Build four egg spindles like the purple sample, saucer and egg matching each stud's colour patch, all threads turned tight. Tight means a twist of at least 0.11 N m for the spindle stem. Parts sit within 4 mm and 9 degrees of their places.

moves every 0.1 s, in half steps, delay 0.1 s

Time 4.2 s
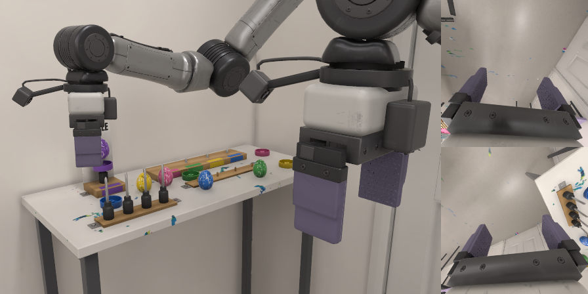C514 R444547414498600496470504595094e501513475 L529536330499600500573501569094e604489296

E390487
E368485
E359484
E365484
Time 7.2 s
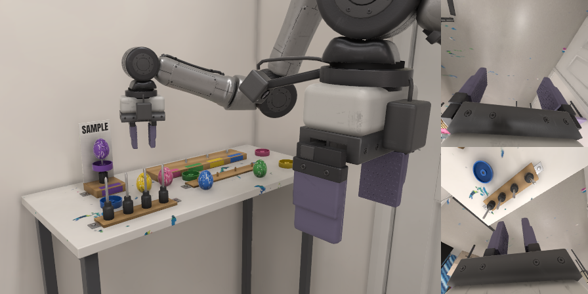C514 R457557471499600499597501524028e533529496 L529536330499600500573501569094e604489296

R515526570501560499500e533508497
R511528554501550499500
R508528539501538499500
R505516520501522499500
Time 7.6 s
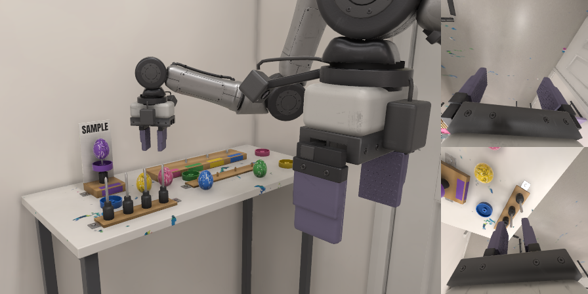C514 R460563485500600500598500482028e540531496 L529536330499600500573501569094e604489296

hold
hold
hold
R512522489
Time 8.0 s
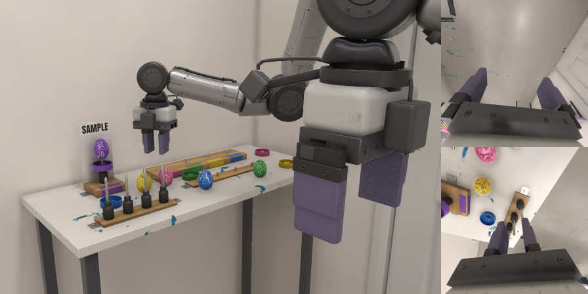C514 R461565488501600500596500472028e541531495 L529536330499600500573501569094e604489296

R522544483
R522558483
R509558492
R501556499
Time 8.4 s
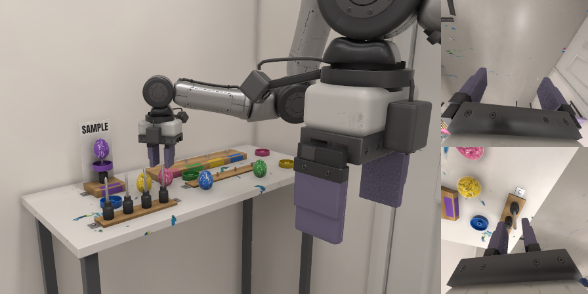C514 R465576485501600500596499472028e545532494 L529536330499600500573501569094e604489296

R501552499499500501491
R501542499e502502490
R500530500
R500514500
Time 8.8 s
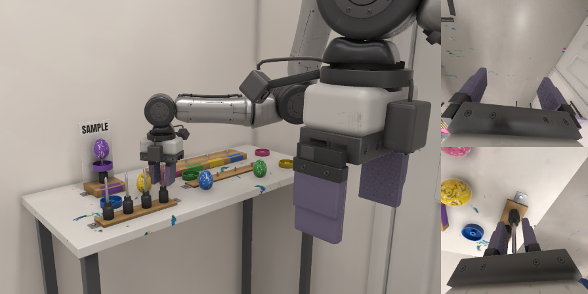C514 R465585485500600499596500472021e546533492 L529536330499600500573501569094e604489296

hold
R500500500
R500500500500500500481
hold
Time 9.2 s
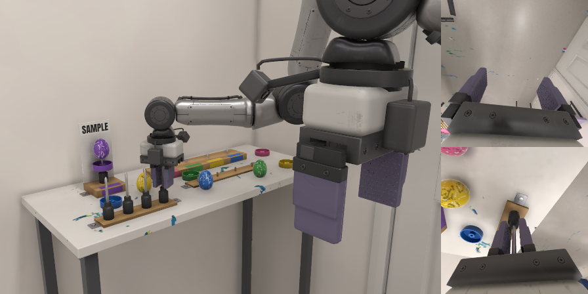C514 R465586485500600499596500472015e546533492 L529536330499600500573501569094e604489296

hold
hold
hold
hold
R499478501
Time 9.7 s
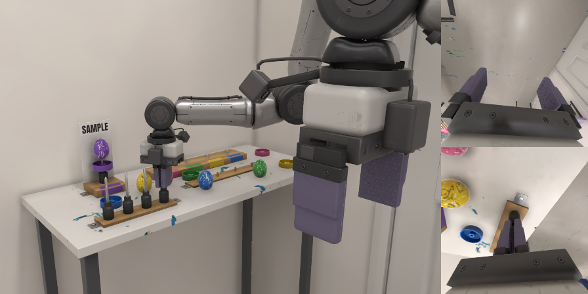C514 R465586485500600499596500472005e546533492 L529536330499600500573501569094e604489296

R499456501500498500500
R500446500
R500446500501498499500
R503446503
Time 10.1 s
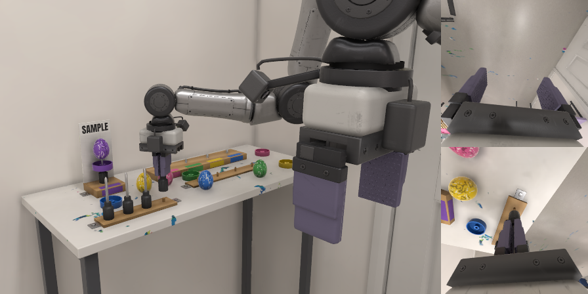C514 R465575485500600500596500473005e546533494 L529536330499600500573501569094e604489296

R505448514500498500500
R518460546e516498526
R531470579500496500500e530496543
R541476595
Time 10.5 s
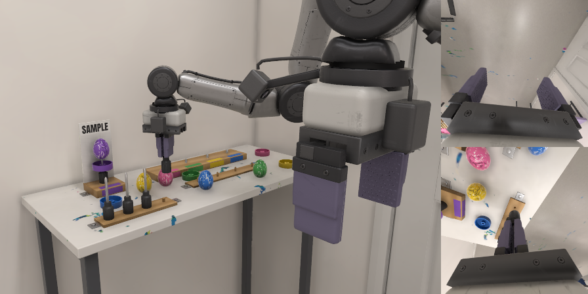C514 R468566494500600500597500475005e549532500 L529536330499600500573501569094e604489296

R543478601500496500500
R542482603500496500500
R540486604500496500500
R542488605500496500500e538482554
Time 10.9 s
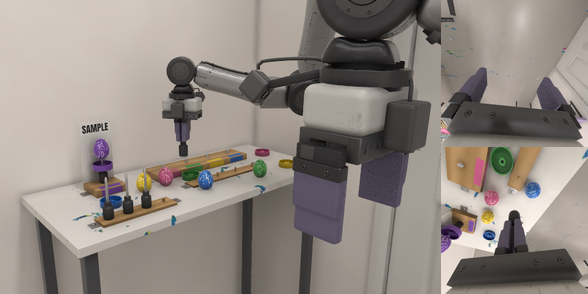C514 R476562514500600500597500478005e556530510 L529536330499600500573501569094e604489296

R543488604501496499500e540480550
R544490603501496499500e537476550
R542492603e536474548
R540496604500496500500e534474547
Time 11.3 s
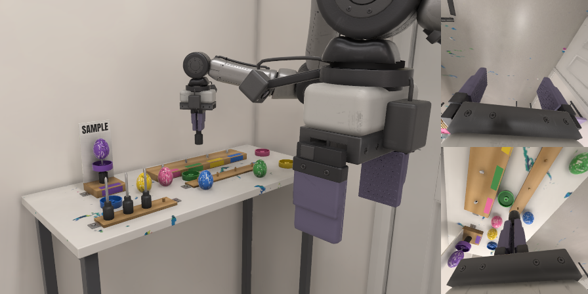C514 R487560539500600500598500481005e566524524 L529536330499600500573501569094e604489296

R542498605e532472544
R544500606500496500500e529472541
R543504604501496501500
R542510603503496500500
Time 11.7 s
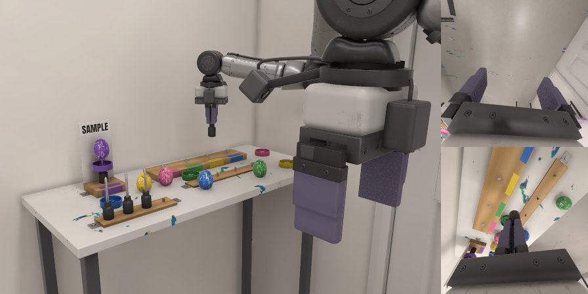C514 R496560562500600500599500484005e573518533 L529536330499600500573501569094e604489296

R542514603501496499500
R540526598500496500500
R538538592
R528550567501498501500e491494511
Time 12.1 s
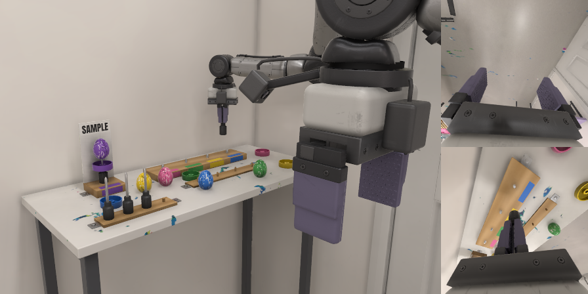C514 R505565583500600500599500486005e574512541 L529536330499600500573501569094e604489296

R515552538503496500500e484502501
R506536513501498499500
hold
hold
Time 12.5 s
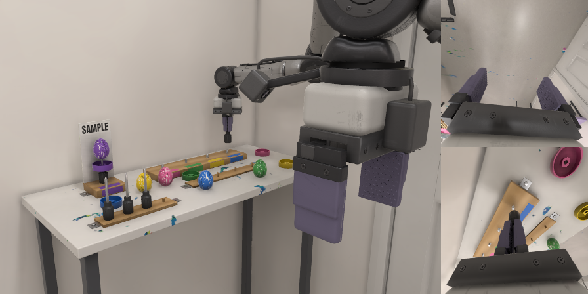C514 R507573588500600500599500488005e572512541 L529536330499600500573501569094e604489296

hold
hold
hold
R500504500
R499508501
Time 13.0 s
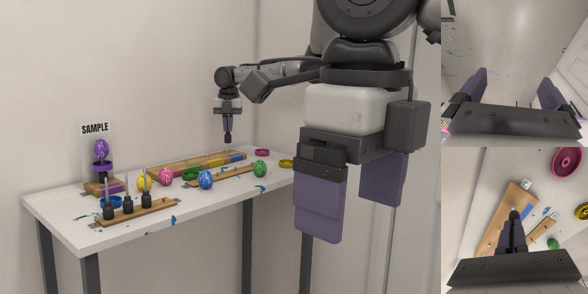C514 R507573588500600500599500488005e572512541 L529536330499600500573501569094e604489296

R499510501
R497510500
R497510500
R499512501
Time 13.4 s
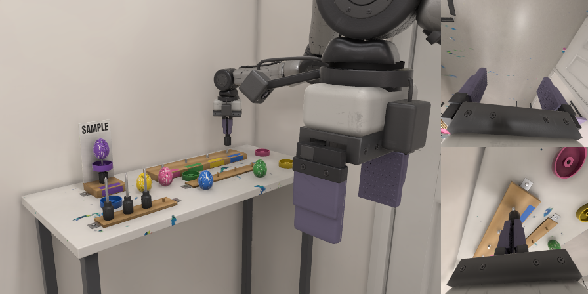C514 R507575588500600500599500488005e571512541 L529536330499600500573501569094e604489296

R499510501
R499510501
R499512501
R500512500
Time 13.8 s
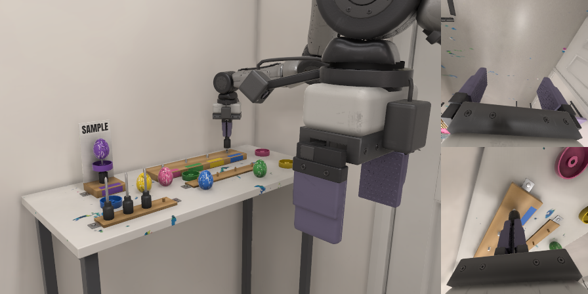C514 R506578589500600500599500488005e570513541 L529536330499600500573501569094e604489296

R500510500
R500510500
R500510500
R500512500
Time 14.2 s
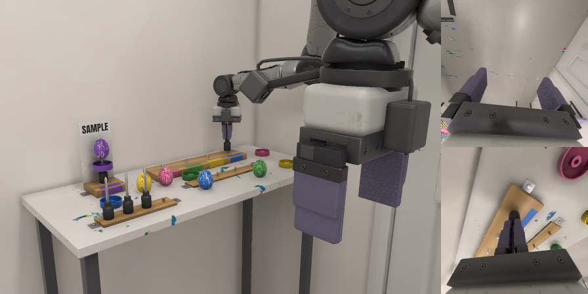C514 R506580589500600500599500488005e569513540 L529536330499600500573501569094e604489296

R500512500
R500510500
R500500500500500500500
hold
hold
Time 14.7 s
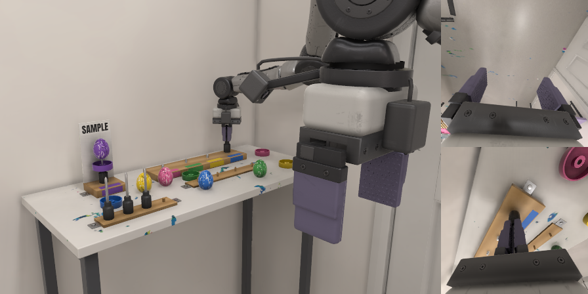C514 R506581589500600500599500488005e568513540 L529536330499600500573501569094e604489296

hold
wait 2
R500500500500508500500
R500500500500550500500
R499500499500594500500
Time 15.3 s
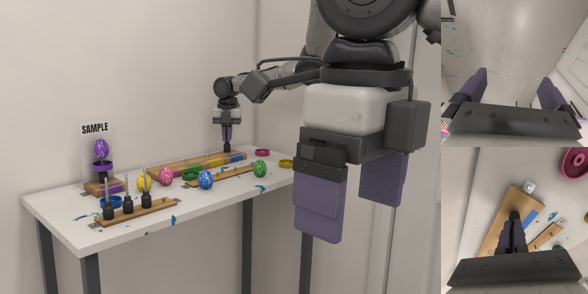C514 R506581589500600500596500473005e568514539 L529536330499600500573501569094e604489296

R499500499500614500500e475532458
R499500499500618500500
R499500499500620500500 L499500499
R500500497500618500500
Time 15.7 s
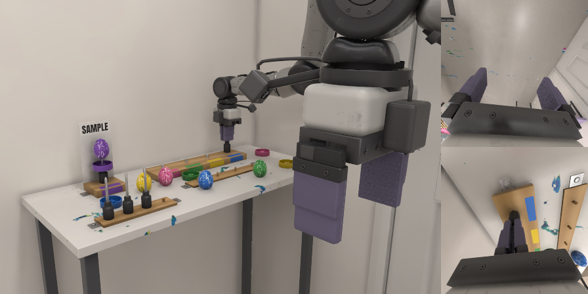C514 R506581589500600500541500409005e562520531 L529536330499600500573501569094e604489296

R500500497500620500500e460522458
R500500497500620500500
R500500497500618500500
R500500497500620500500
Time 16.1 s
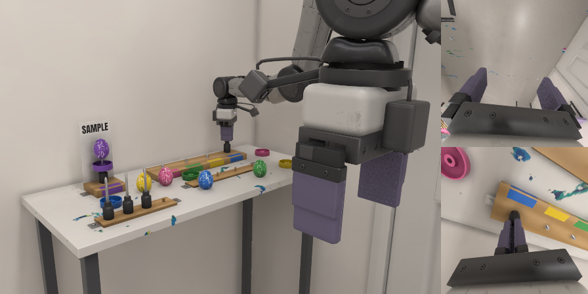C514 R506581589500600500455500411005e553524523 L529536330499600500573501569094e604489296

R500500497500620500500e447510462
R500500497500618500500
R500500497500618500500
R499500496500620500500
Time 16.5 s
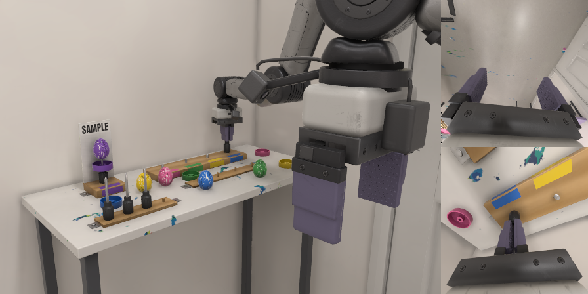C514 R506581589500600500402500478005e542526516 L529536330499600500573501569094e604489296

R499500496500620500500
R499500496500620500500
R499500496500618500500
R499500496500610500510
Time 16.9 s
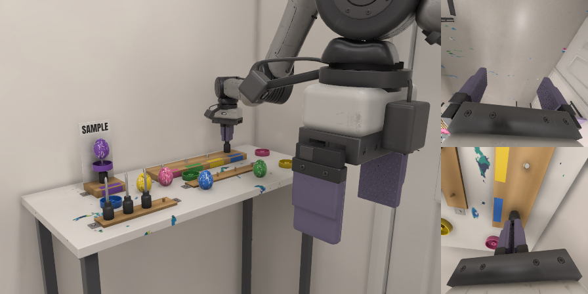C514 R506581589500600500422500563005e530524511 L529536330499600500573501569094e604489296

R499500496500570500508
R499500496500526500500
hold
hold
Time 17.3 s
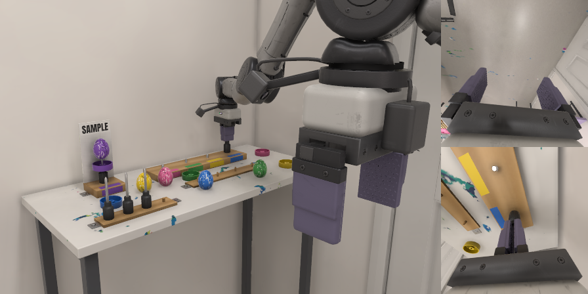C514 R506581589500600500446500584012e525522510 L529536330499600500573501569094e604489296

hold
R500500503500492500500
R500500503500450500500
R500500500500406500500
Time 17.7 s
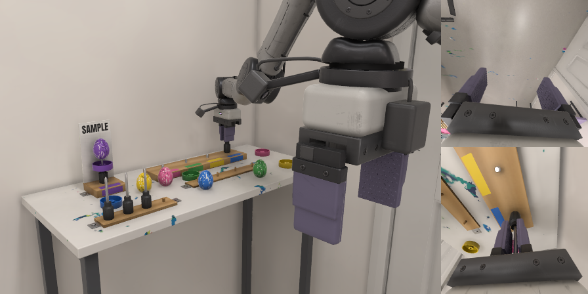C514 R506581589500600500433500575013e527523511 L529536330499600500573501569094e604489296

R501500499500384500500
R500500500500380500500
R500500503500382500500
R501500501499382501500e550504522
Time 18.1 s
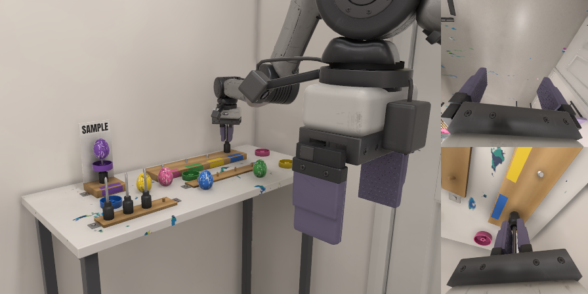C514 R506581589501600500400501496013e540526515 L529536330499600500573501569094e604489296

R501500499499382501500
R499500499500382500500
R500500500500382500500
R501500501499380501500
